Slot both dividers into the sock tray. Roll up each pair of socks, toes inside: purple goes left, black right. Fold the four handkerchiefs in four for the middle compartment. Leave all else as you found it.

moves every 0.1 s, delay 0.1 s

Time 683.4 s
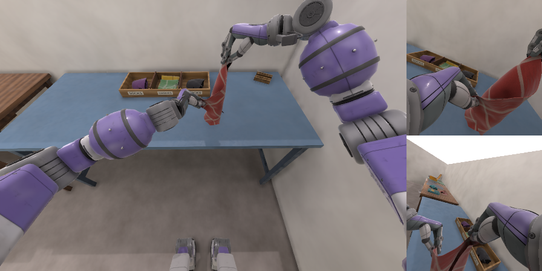C554 R518553366455588515431455556000t512542624i522548625m504551627r488547622e588556290 L498589358572559537542505409000t513460625i518450626m504451626r487453621e410572279 E500554

R503505495497509500500 L490493498499505512500
R503505495498509500500 L490493498500506512500e490479507
R503506495497509500500 L490493498500505511500
R503506495497509500500 L490493498499505511500
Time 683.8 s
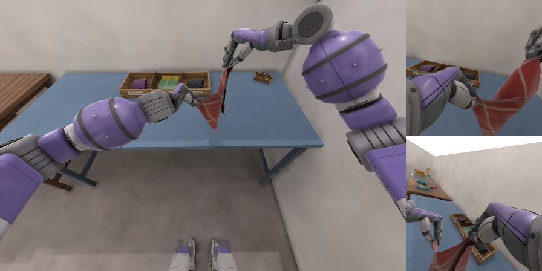C554 R520555364457588517441458568000t512542625i522548625m504551627r488547622e593557286 L493586357562572531532512406000t513460625i518450626m504451626r487453621e405562282 E500554

R503506495497509500500 L491493498499505511500
R503507495497509500500 L491493498499505511500
R502507495498509500500 L490494498499505512500
R503506495498509499500 L491493498500505511500
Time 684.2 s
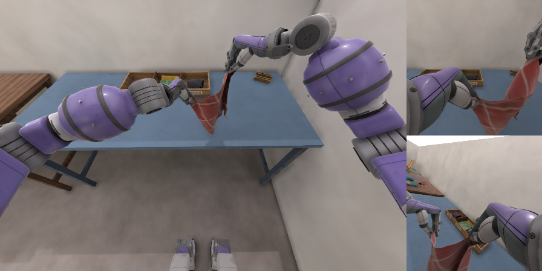C554 R521558362459589520451460577000t512542625i522548625m504550627r488547622e595559282 L488584356551582525522516404000t513460625i518450626m504451626r487453621e402556284 E500554

R503507495497509500500 L491493498500505511500
R503509493497510501500 L491493498501503512500
R504511492498511501500 L491494497502502512500
R505513492498511502500 L491494496502501512500e499488504
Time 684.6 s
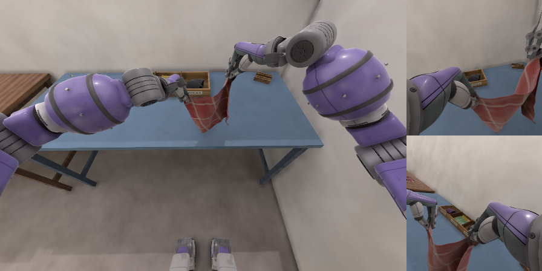C554 R522561359462590522462463585000t512542625i522548625m504550627r488547622e596560280 L484581355539589524515520403000t513460625i518450625m504451626r487453621e401552285 E500554

R504513492497511502500 L491494497502501512500
R504514492497511502500 L492494497502501512500
R504514493498511501500 L492495497502501512500
R503514492498511501500 L492494496502502512500
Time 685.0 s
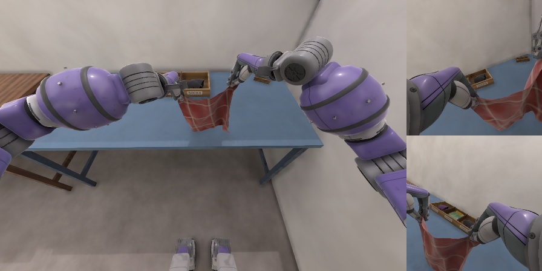C554 R525568356463589526480466592000t512542625i522548625m504550626r488547622e598566275 L479578354521594527509526404000t513460625i518450625m504451626r487453621e401547287 E500554

R503513492497511502500 L492495496502502512500
R503514493497511502500 L492495497502501512500
R503512494498510502500 L493495497502501510500
R502509495499507501500 L494496498502501508500
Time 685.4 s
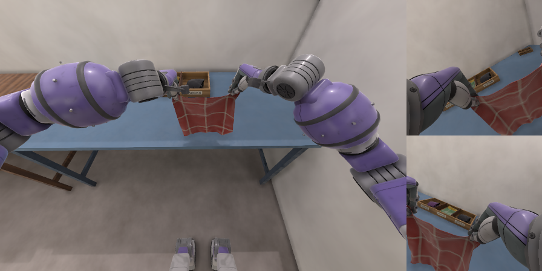C554 R526574352465589528496469595000t512542625i522548625m504550626r488547622e597571271 L475576352506595530502530405000t513460625i518450625m504451626r487453621e401544288 E500554

R501506496499505500500 L496498499501500506500
R501504498 L498499499
hold
hold
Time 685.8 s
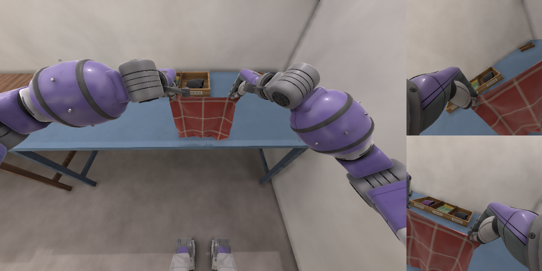C554 R526575351466589529500469595000t512542625i522548625m504550626r488547622e596572270 L474576352501595531500531405000t513460625i518450625m504451626r487453621e401543288 E500554

hold
hold
hold
hold
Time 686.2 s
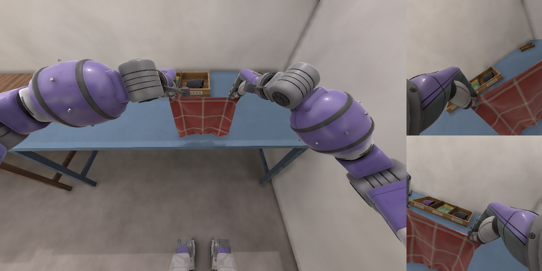C554 R526575352466589529500469595000t512542625i522548625m504550626r488547622e596572270 L474576352501595531500531405000t513460625i518450625m504451626r487453621e401543288 E500554

hold
hold
hold
hold
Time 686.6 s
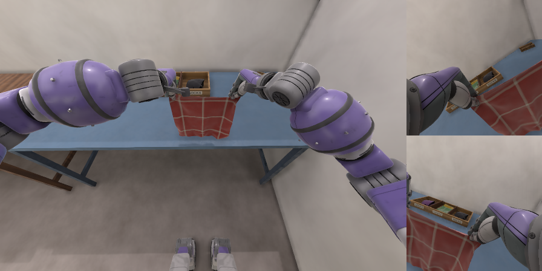C554 R526575352466589529500469595000t512542625i522548625m504550626r488547622e596572270 L474576352501595531500531405000t513460625i518450625m504451626r487453621e401543288 E500554

hold
hold
hold
hold
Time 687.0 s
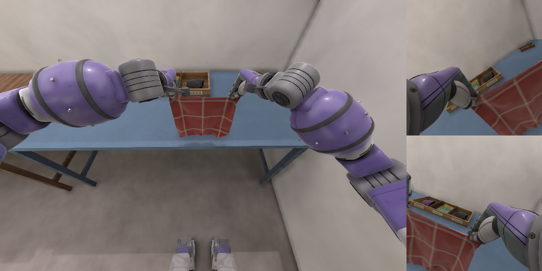C554 R526575352466589529500469595000t512542625i522548625m504550626r488547622e596572270 L474576352501595531500531405000t513460625i518450625m504451626r487453621e401543288 E500554

hold
hold
hold
hold
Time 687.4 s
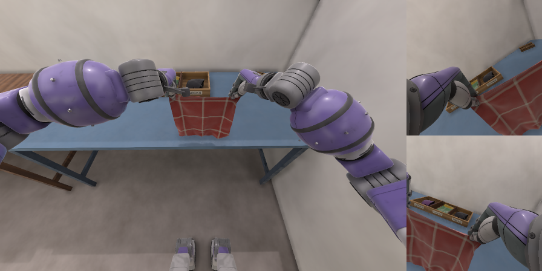C554 R526575352466589529500469595000t512542625i522548625m504550626r488547622e596572270 L474576352501595531500531405000t513460625i518450625m504451626r487453621e401543288 E500554

hold
hold
hold
hold
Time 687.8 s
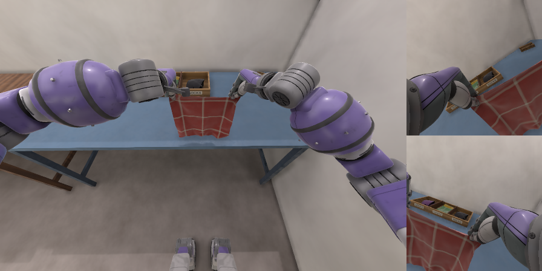C554 R526575352466589529500469595000t512542625i522548625m504550626r488547622e596572270 L474576352501595531500531405000t513460625i518450625m504451626r487453621e401543288 E500554

hold
hold
hold
hold
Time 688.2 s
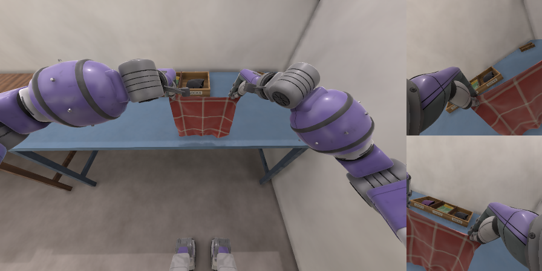C554 R526575352466589529500469595000t512542625i522548625m504550626r488547622e596572270 L474576352501595531500531405000t513460625i518450625m504451626r487453621e401543288 E500554

hold
hold
hold
hold
hold
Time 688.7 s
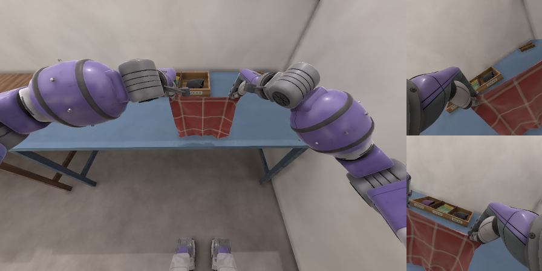C554 R526575352466589529500469595000t512542625i522548625m504550626r488547622e596572270 L474576352501595531500531405000t513460625i518450625m504451626r487453621e401543288 E500554

hold
hold
hold
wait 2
R500503497 L500503497501501500500
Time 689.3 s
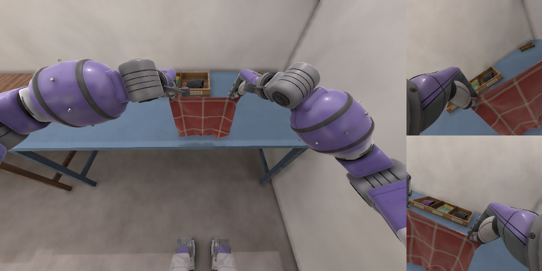C554 R526575352466589529500469595000t512542625i522548625m504550626r488547622e596572270 L474576352501595531500531405000t513460625i518450625m504451626r487453621e401543288 E500554

R500507494501501500500 L500507494
R500511491502501500500 L500511492502500501500e498503497
R500514491503500500500 L500513492502500501500
R500514499503500500500 L501512499503501500500
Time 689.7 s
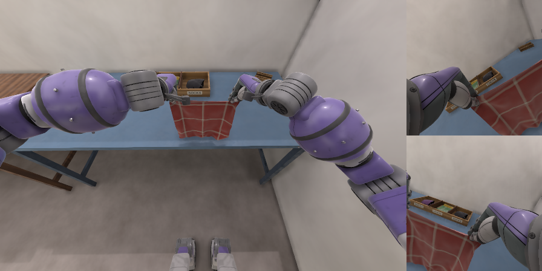C554 R526579349466589531501467594000t512542625i522548625m504550626r488547622e597574268 L474579349500594533499533406000t513460625i518450625m504451626r487453621e401545287 E500554

R500512508503500500500 L501512508503500500500
R499509514503500500500 L500509514503500500500
R500507516502500500500e496501505 L500507517
R500505517502500500500e496500506 L500506517502500500500
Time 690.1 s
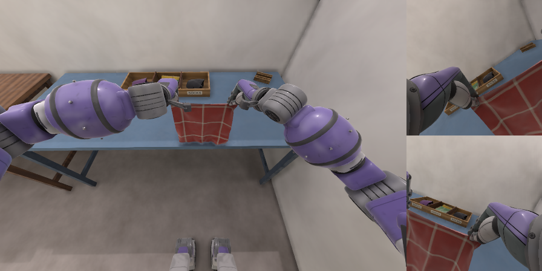C554 R526584354466587535501463593000t512542625i522548625m504550626r488547622e596576266 L474584354500593537499537407000t513460625i518450625m504451626r487453621e402548287 E500554

R500506517503500500500e495502505 L500506517503500500500
R500507516503500500500 L500507516503500500500
R500509515502500500500 L500509515503500500500
R500510514503500500500 L500511514
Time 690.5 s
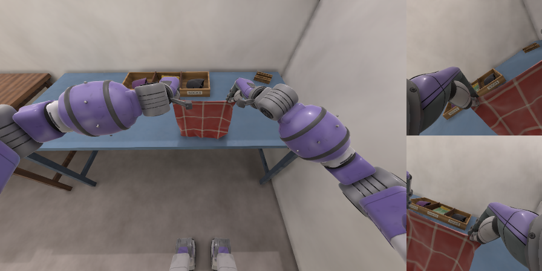C554 R526586360466586538501460592000t512542625i522548625m504550626r488547622e594577267 L474586361500592540499540408000t513460625i518450625m504451626r487453621e403549288 E500554

R500513512 L500513513502500500500
R501514511502501500500 L500514511503500500500
R501515511502501500500 L500514510503500500500e505505501
R500515511503500500500 L500514511502500500500
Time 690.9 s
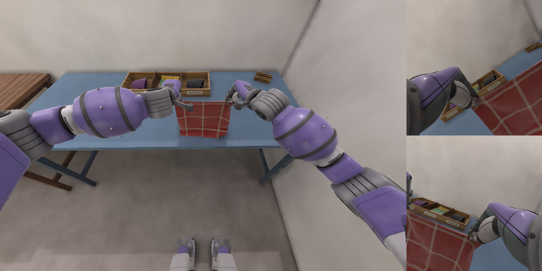C554 R526593366467585541501457590000t512542625i522548625m504550626r488547622e590580268 L474593367500590544499544410000t513460625i518450625m504451626r487453621e406553289 E500554

R500514511 L500513512502500500500
R500515511502500500500 L500516511502500500500
R500514511503500500500 L500514510503500500500
R500515511 L500514510503500500500
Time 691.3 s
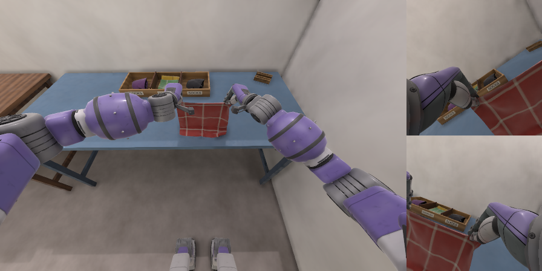C554 R526599371466583544501454589000t512542625i522548625m504550626r488547622e588581268 L474599371500589546499546411000t513460625i518450625m504451626r487453621e408555289 E500554

R500514511502501500500 L500515511
R501514511502501500500 L500514512502500500500
R501515511502500500500 L500514511503500500500
R500515511503500500500 L500515510e508506502
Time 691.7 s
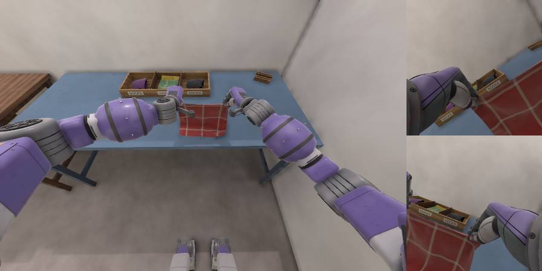C554 R527606376466582546501451587000t512542625i522548625m504550626r488547622e583584269 L474606377500587550499550413000t513460625i518450625m504451626r487453621e413560289 E500554

R500514511503500500500 L500514511502500500500e508505503
R500513510502500500500 L500512511503500500500e508506502
R500512509502500500500 L500513509
R500509507 L500510507501500500500
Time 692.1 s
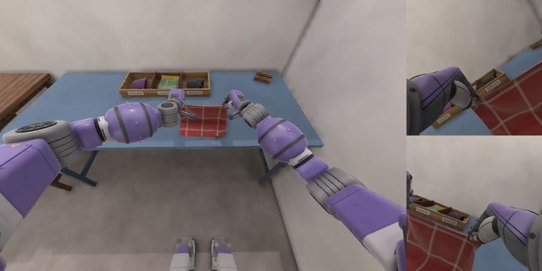C554 R526611381466580549501448585000t512542625i522548625m504550626r488547622e579585271 L474611382500585552499552415000t513460625i518450625m504451626r487453621e416562290 E500554

R501507505 L500507505501500500500
R500503503
hold
R500500500501500500500 L500500500
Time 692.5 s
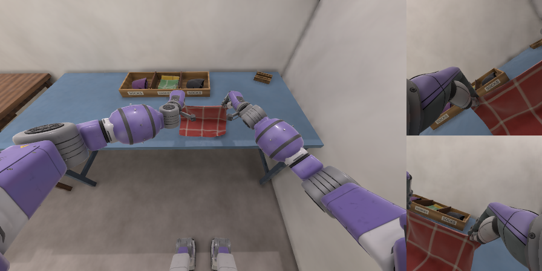C554 R526613382466580550501448585000t512542625i522548625m504550626r488547622e578585272 L474613383500585553499553415000t513460625i518450625m504451626r487453621e418563290 E500554

hold
hold
hold
hold
R500504496501501500500 L499504497501500500500
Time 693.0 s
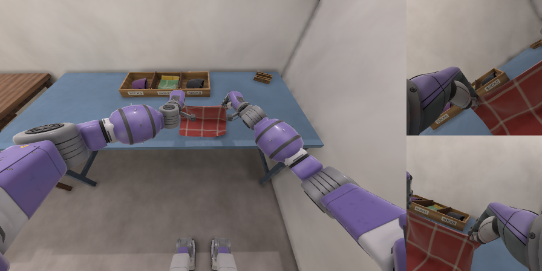C554 R526613382466580550501447585000t512542625i522548625m504550626r488547622e577586271 L474613383500585553499553415000t513460625i518450625m504451626r487453621e418564290 E500554

R500508492502501499500 L499509493503501500500
R499513489504502499500 L499513489504501500500
R498516486505502499500 L499516487505500499500
R498519484505502498500 L498519486505500499500
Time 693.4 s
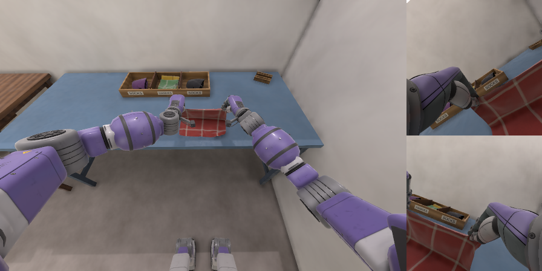C554 R526619378468577555502443582000t512542625i522548625m504550626r488547622e573592264 L474619379501582557498557418000t513460625i518450625m504451626r487453621e417568287 E500554

R499518486505503498500 L498518488505501500500
R498519487504503498500 L498519489504501500500e501510492
R498519487503503498500 L499520489504501500500e502509493
R499519488504503498500 L499520490504501500500
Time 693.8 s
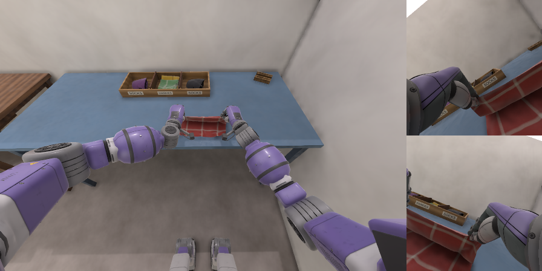C554 R525627372473575561503438578000t512542625i522548625m504550626r488547622e564599254 L473627374502578563498563422000t513460625i518450625m504451626r487453621e417573283 E500554

R499520488504503497500 L499521489503501500500
R498520489503503497500 L499520491503501500500
R499521490502502498500 L499521492503501500500
R499520492502502498500 L499520494
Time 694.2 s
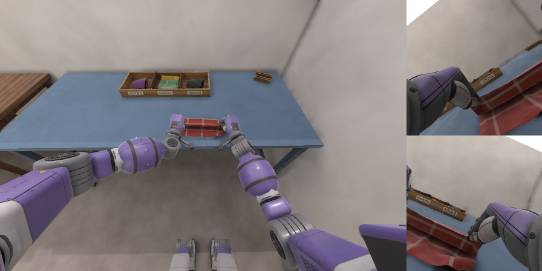C554 R525634368478573565504434575000t512542625i522548625m504550626r488547622e555602248 L473635370503575566497566425000t513460625i518450625m504451626r487453621e418578280 E500554

R499518494502502498500 L500518495502500500500
R499515495502502499500 L500514496502500500500
R500511496 L499511497
R500505498
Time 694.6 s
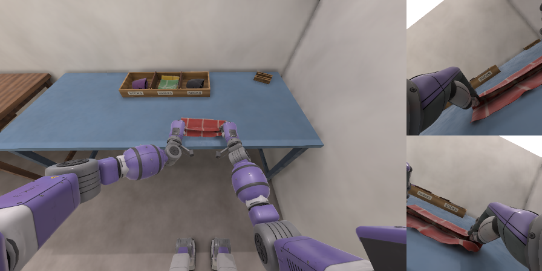C554 R525642365481571567504432573000t512542625i522548625m504550626r488547622e545603245 L473642368504573568496568427000t513460625i518450625m504451626r487453621e422582277 E500554

hold
L500500500
hold
R500500500500501499500 L500500499
R498500497500502497500 L501499496501500500500
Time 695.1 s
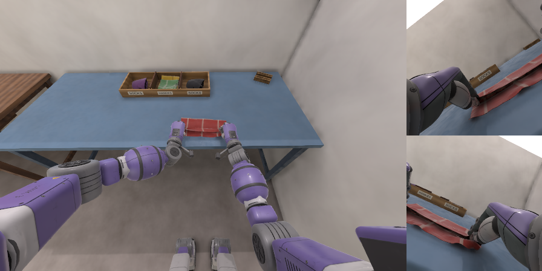C554 R525642365481571567504432573000t512542625i522548625m504550626r488547622e542603245 L473642368504573568496568427000t513460625i518450625m504451626r487453621e422582277 E500554

R496499493500503496500 L502499493
R496499494500502497500t504516494i498493497m500496497r499503500 L502499494t504484494i502510496m501504497r500498501
R498499497t503507498i499498499m500499498 L501499497t503491497i502504498m501500498r500496501
R500498499t503495500i499509501m500507499r500510500 L500499498t502503499i502493500m500491499r500491500
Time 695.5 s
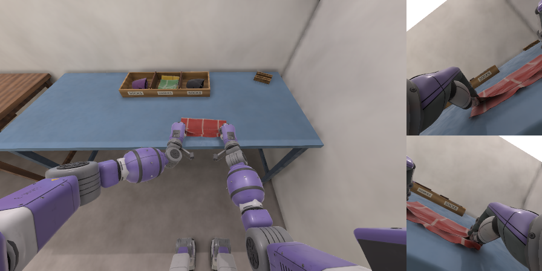C554 R524642363486572568504432573000t512542625i522548625m504550626r488547622e539603242 L474642366504573569496569427000t513460625i519450625m504451626r487452621e422583276 E500554

R500498499t503500500i499504501m500501499r500504500 L500499498t501499499i500497500m500497499r500496500
R500499498t504495500i499511500m500505499r500507500 L500498498t501506500i500492500m500492500r500493500e498497502
R500499498t504499499i500508499m500501500r500501500 L500498498t500504500i500496500m500497500r500496500
R500498497t503493499i500513497m500506500r500506500 L500498498t500509500i500492500m500492500r500491500
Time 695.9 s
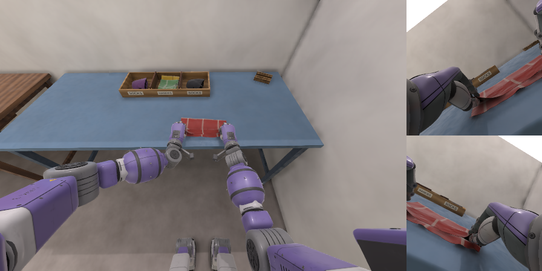C554 R524641362486572568504432573002t515538625i520554626m504555625r487556622e539604241 L473641365504572569496569428004t515462624i521443625m504443625r487444622e421582276 E500554

R500498497t500490500i500511500m500510501r500510500 L500499497t500509500i500492500m500492500r500491500
Ri500507501m500509500
hold
hold
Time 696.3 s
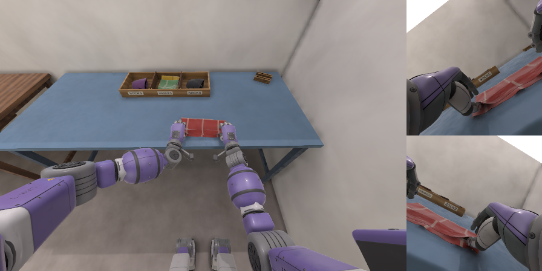C554 R524641361486572568504432573022t516529624i521566625m504565625r487565622e539604240 L473641364504573569496569427022t515471624i521435625m504435625r487434622e420582276 E500554

hold
hold
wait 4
Re503501499
Re503501500
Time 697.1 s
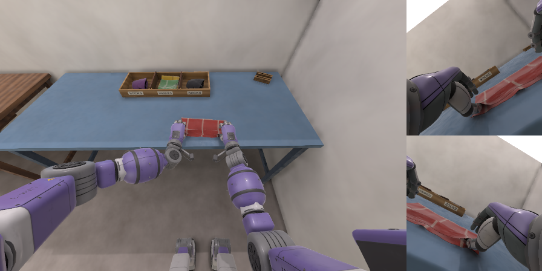C554 R524641361486572568504432573023t515528624i521566625m504566625r487566622e540604240 L473641364504573569496569427023t515472624i521434625m504434625r487434622e420582276 E500554

Re503501500
Re503501500
Re504501500
Re505501500
Re506501500
Re507501500
Re510501500
Re515501501
Re525501503
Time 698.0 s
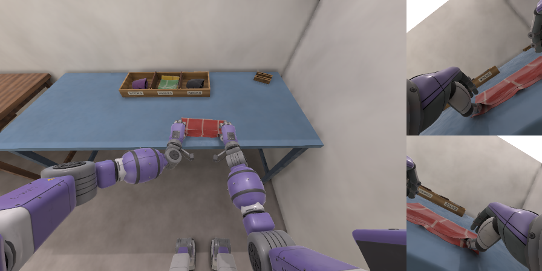C554 R524641361486572568504432573023t515528624i521566625m504566625r487566622e540604240 L473641364504573569496569427023t515472624i521434625m504434625r487434622e420582276 E500554

R500498496t500498500i500502500m500502500r500502500e536502501 L500498496t500502500i500498500m500498500r500497500
R502491485e543502489 L500494484
R502484475t499495500i500503500m500504500r500504500e545501481 L499491474t500503500i500497500m500497500r500497500
R499485476501501500500t500496500i500503500e534498485 L497491472501500500500
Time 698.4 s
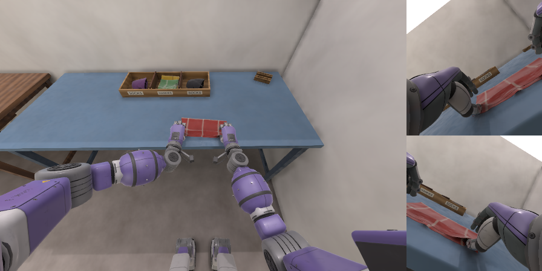C554 R524639357487572568503432573026t515526624i521568625m504568625r487568622e549604238 L473639359504573568496569427026t515474624i521433625m504433625r487431622e418582274 E500554

R496489486t500496500i500503500m500503500r500503500e524497495 L494493476502500500500
R496492494498500499500t500496500i500504500m500504500r500504500 L492495480502499500500
R496492498497500498500 L492496483502499500500
R496490500497500498500t500495500i500505500m500505500r500505500 L492495483503499500500
